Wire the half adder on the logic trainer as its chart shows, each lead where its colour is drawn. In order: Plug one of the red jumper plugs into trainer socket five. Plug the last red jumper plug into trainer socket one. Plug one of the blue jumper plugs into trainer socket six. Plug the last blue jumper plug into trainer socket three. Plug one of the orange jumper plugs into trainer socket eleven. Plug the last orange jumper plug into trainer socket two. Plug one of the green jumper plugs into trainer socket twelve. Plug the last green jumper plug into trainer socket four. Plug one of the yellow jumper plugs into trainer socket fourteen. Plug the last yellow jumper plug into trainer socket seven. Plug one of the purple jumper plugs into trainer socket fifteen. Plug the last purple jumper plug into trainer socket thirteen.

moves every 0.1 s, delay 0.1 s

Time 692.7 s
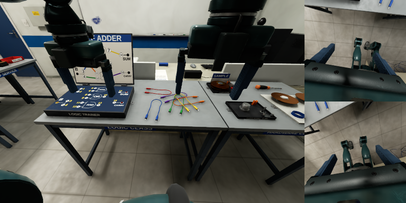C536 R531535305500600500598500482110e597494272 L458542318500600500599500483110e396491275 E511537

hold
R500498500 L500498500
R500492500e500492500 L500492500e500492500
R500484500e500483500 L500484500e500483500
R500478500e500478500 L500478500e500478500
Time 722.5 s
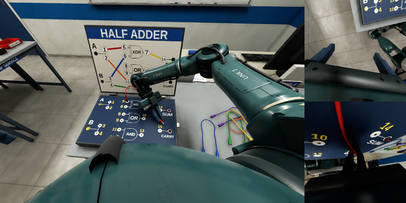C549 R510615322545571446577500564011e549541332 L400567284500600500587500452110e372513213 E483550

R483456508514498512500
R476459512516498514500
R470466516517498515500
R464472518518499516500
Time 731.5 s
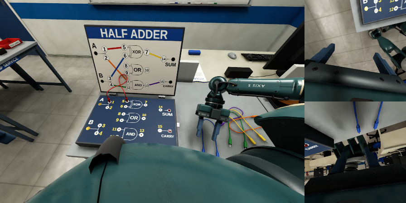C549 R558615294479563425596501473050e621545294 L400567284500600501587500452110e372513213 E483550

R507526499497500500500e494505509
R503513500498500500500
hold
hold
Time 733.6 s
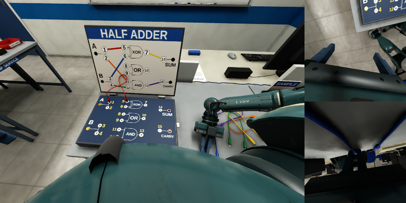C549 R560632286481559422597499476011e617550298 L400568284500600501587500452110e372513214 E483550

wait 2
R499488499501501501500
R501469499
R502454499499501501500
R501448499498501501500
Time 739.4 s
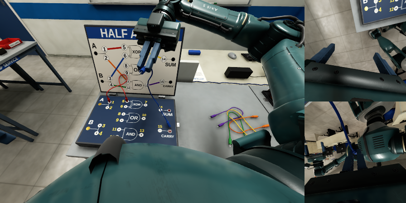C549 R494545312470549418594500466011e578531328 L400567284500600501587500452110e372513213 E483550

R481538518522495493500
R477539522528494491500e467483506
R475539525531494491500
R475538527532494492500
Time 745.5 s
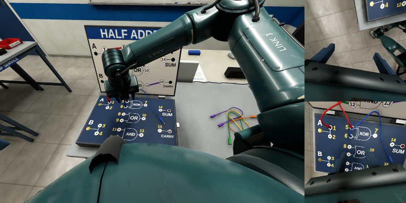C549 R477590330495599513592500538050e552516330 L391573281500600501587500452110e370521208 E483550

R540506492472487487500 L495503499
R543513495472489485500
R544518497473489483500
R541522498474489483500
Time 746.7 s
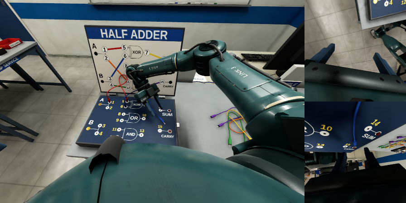C549 R508611327551567445573501568050e544543331 L390574281500600500587500452110e370522207 E483550

R500500500
R501501500501500500480
R504505496500501500500e502499501
R508510492500502500500
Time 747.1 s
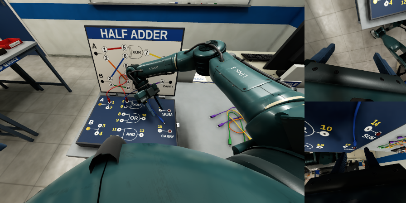C549 R509611327551567445573500568043e545543331 L390574280500600500587500452110e370522207 E483550

R510512490500503500500
R510513491500503499500
R507514493
R503514496
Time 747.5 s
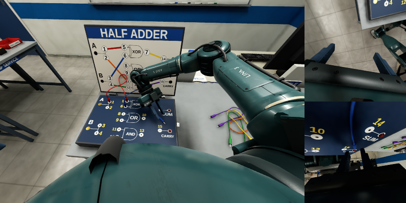C549 R513617322549566443576499565030e548545332 L390573280500600500587500452110e370522207 E483550

R501512498
R500509499
R500504500
hold
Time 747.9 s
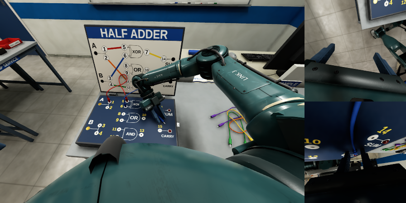C549 R513620322549566443576499565030e548547331 L390573281500600501587500452110e370522208 E483550

R500502500500500501470
hold
hold
hold
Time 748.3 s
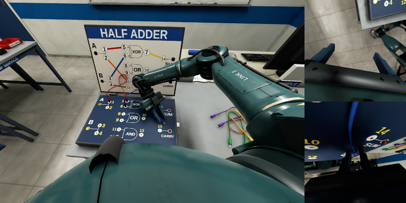C549 R514620322549566443576500565011e548547331 L390573280500600500587500452110e370522207 E483550

hold
R499502499
hold
hold
R497488499505499505500
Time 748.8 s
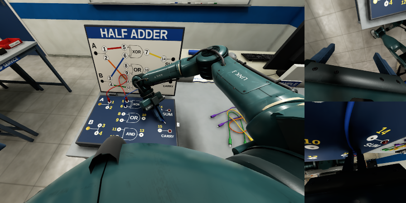C549 R514620322549566443576500565011e548547331 L390573281500600500587500452110e370522208 E483550

R494474499511498510500
R488462499516497514500
R481460498519496518500e523458499
R472463498522495521500e518461497
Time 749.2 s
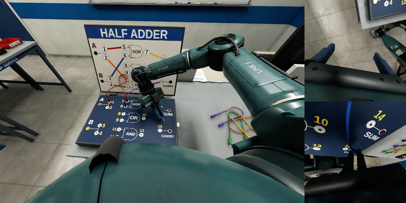C549 R510609322539583459573500568010e558532332 L390573281500600500587500452110e370522207 E483550

R465468498522495522500
R460475498521495522500
R457479498521495522500
R455481498520495523500
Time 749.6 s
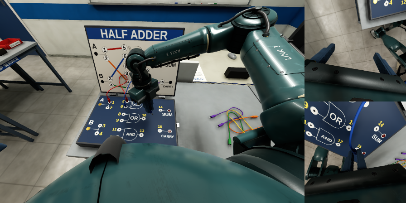C549 R491595321505600496567499574010e561523331 L390574280500600500587500452110e370522207 E483550

R454484498519496522500
R452492497517497520500
R450500495514498518500e472498500
R450507494511499514500e464505500
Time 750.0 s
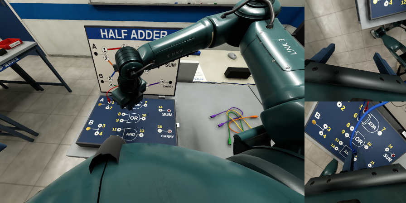C549 R473591320478596519564500577010e553520330 L390574280500600500587500452110e370522207 E483550

R452512495509500511500e459512499
R453517495508501510500
R454521495508501510500
R457528495509501511500
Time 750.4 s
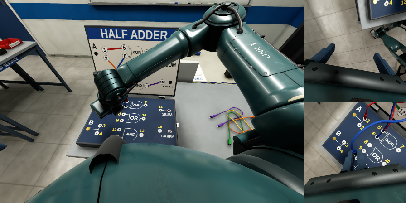C549 R449598316460586533564500577010e535527329 L390574281500600500587500452110e370522207 E483550

R463532496509501511500
R475530498508501509500
R486523500506501506500
R494514501503501503500
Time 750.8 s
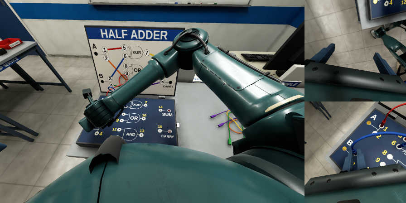C549 R438608315450576542565500576010e525538326 L390574280500600500587500452110e370522207 E483550

hold
hold
hold
hold
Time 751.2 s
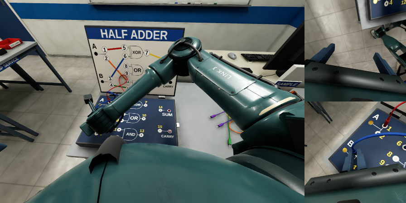C549 R437611315449575543565500576010e524540326 L390574280500600500587500452110e370522207 E483550

hold
R501501501
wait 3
R500503500
R500509501
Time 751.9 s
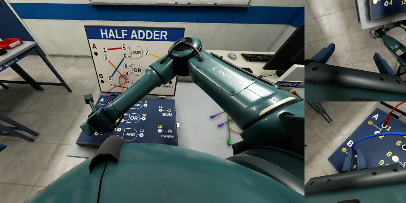C549 R437611315450575543565500576010e524540326 L390574280500600500587500452110e370522207 E483550

R499514500500500499500
R499515500
R500513499
R501509500
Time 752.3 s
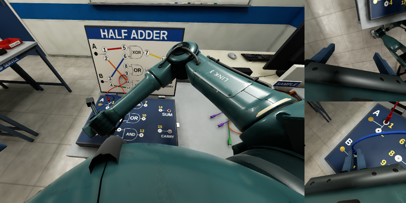C549 R437617316450575543565500576011e523544326 L390574280500600500587500452110e370522207 E483550

R501508500
R501508500
R501507500
R501508500
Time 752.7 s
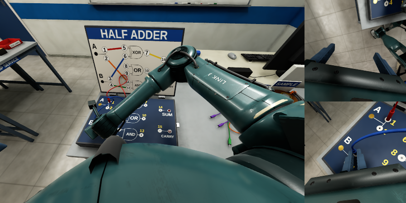C549 R437619316449575543565500576010e523545325 L390574281500600501587500452110e370522208 E483550

R502509500
R502509500
R503509500
R504511500
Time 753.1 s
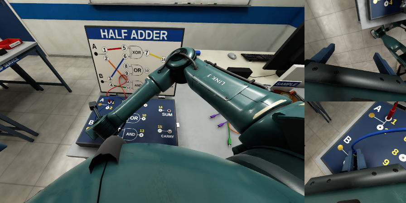C549 R437620316449574544565500576010e523546326 L390574281500600501587500452110e370522208 E483550

R504512500
R504513500
hold
R504514500
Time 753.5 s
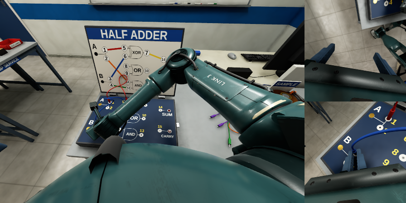C549 R437620316448573544565500576010e523547326 L390574281500600501587500452110e370522208 E483550

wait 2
R502508500
R500503500
R499500501
R498497501
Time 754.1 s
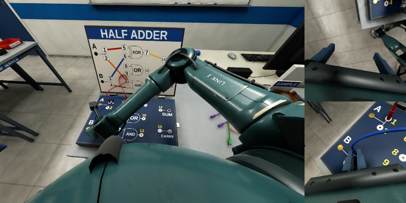C549 R437620315449574544565500576010e523546325 L390574280500600500587500452110e370522207 E483550

hold
R498497501
hold
hold
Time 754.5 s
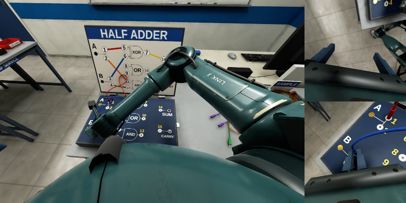C549 R437620315451576543565500576010e523545325 L390574280500600500587500452110e370522207 E483550

R499499500501500501519 L500501500500500500460
R500500500 L500501500500500500460
R500501500500500501500 L500501500500500500460
R501501500 L500501500500500500460
R503495498 L500500500500500500462
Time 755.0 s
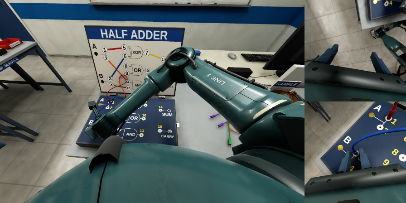C549 R437620315450575543565500576029e523546325 L390574281500600500588500452083e370522207 E483550

R505488496
R506482494 L500500500500499500500
R507479494499500499500 L501500499499497500500
R509476494497500497500 L504501498497492501500
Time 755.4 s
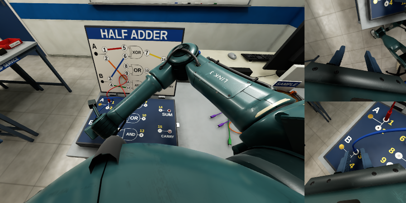C549 R439613313450576543565500576029e525541326 L390574280500600500588500453050e370522208 E483550

R509473495496500495500 L508503496495486502500
R513469496493500492500 L512505495492478503500
R517466495491500489500 L515506493489471503500
R523467495490500488500 L517506493487469502500e505479524
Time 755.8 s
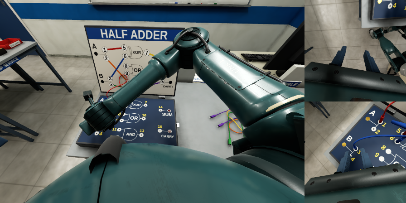C549 R445600311459584535565500576029e529529328 L395576278498599488599500483050e371514214 E483550

R528471493489500488500 L518506493487468500500
R533475492489500488500 L518506494487467498500
R537479491490499488500 L517506494487468497500
R541481491490500488500 L517506494488468496500
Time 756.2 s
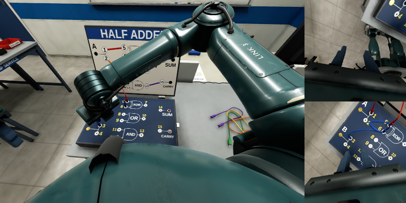C549 R457589308473594522565500576029e538520329 L402578276508596472597500525050e373508223 E483550

R545483490490500487500 L517506495489467494500
R548485490490500487500 L517506495489467493500
R549487489489500488500 L516506496490468492500
R551488489489500488500 L516505496491468490500
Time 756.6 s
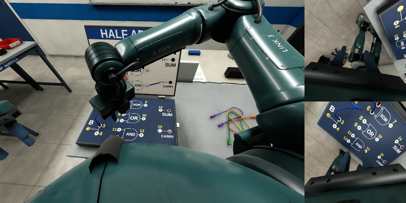C549 R477582304491599508565500576029e552517330 L409581274532588466573500568050e372510222 E483550

R551488489490500487500 L516505496493468489500e492526476
R549487489490501487500 L515506496494468489500e492534467
R548487490490501487500 L514506495495469489500
R545487491490500488500 L514505496497471489500
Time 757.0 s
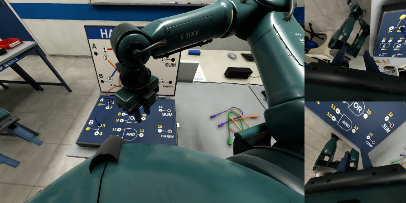C549 R499575299509599492565500576029e566516328 L416584272560578480531500595050e369525209 E483550

R539487492491500490500e524498494 L513505497499473489500e507577454
R532489494493500491500e519497494 L510505497499478491500e515576461
R523492496495500492500e514498497 L506504497499483494500
R514495498496500495500 L505502500500490496500
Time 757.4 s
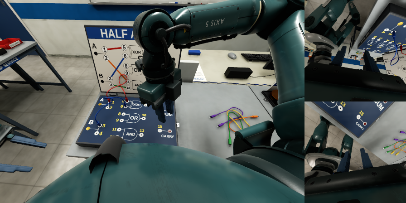C549 R515569296523595480565500576029e575515326 L421586270574567506492500600050e375554192 E483550

L502501500500496498500
L500500500
hold
hold
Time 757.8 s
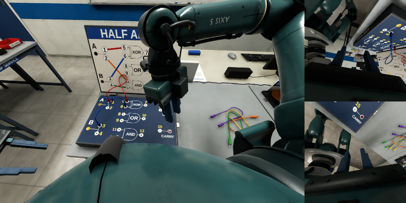C549 R517569295525594478565501576029e575515326 L421586270575566509488500599050e376557190 E483550

hold
B500500499
B499497494
B499493485
B498489476
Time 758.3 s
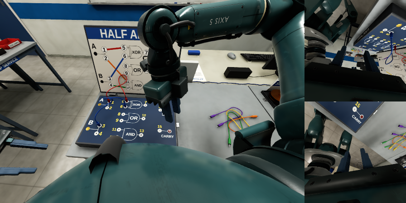C549 R517569295525594478565500576029e576515326 L422586270575566509488500599050e376557191 E483550

B497485466
B496481458
B495478450
B494475443
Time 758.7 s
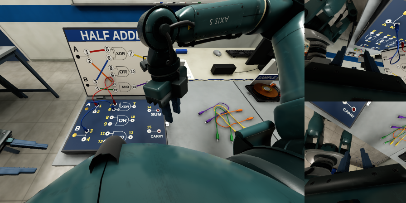C549 R517569295525594478565500576029e579515325 L422586270575566509488500599050e377557194 E483550

B493472438
B492469432
B491467426
B491466423
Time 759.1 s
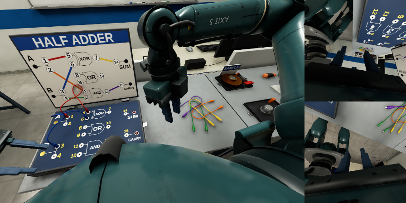C549 R517569295525594478565500576029e581515324 L421586270575566509489500599050e377557195 E483550

B491466422
B491465420
B491465420
B491465421
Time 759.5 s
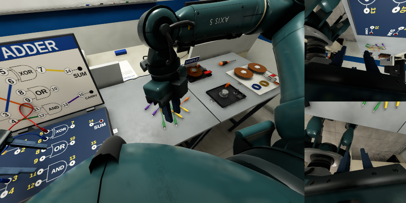C549 R517569295525594478565501576029e580515324 L421586270575566508489500599050e377556195 E483550

B491466422
B491467426
B492469430
B493471435
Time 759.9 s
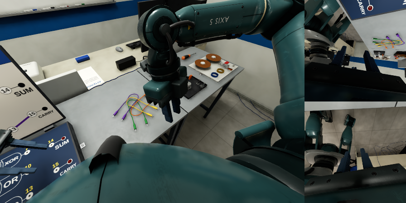C549 R517569295525594478565501576029e580515324 L421586270575566508489500599050e377556194 E483550

B494474441
B494478449
B495481457
B497485466
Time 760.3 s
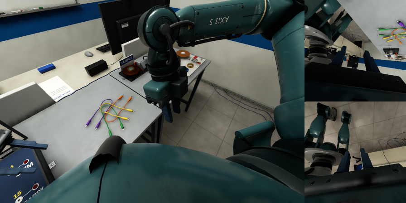C549 R517569295525594478565501576029e578515325 L421586270575566508489500599050e376557192 E483550

B498488474
B498492483
B499497492
hold
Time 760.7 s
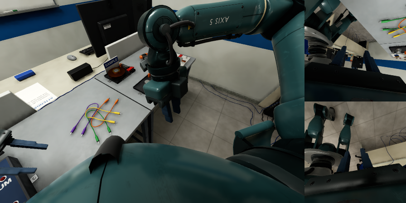C549 R516569295525594478565501576029e575515326 L421586270575566509488500599050e375557191 E483550

hold
hold
hold
hold
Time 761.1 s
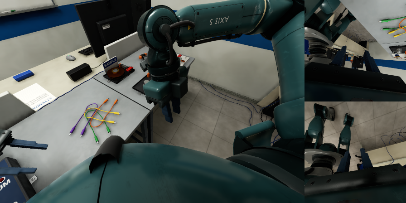C549 R517569295525594478565500576029e575515326 L421586270575566509488500599050e376557190 E483550

hold
E505500
E523500
E553500
E587500
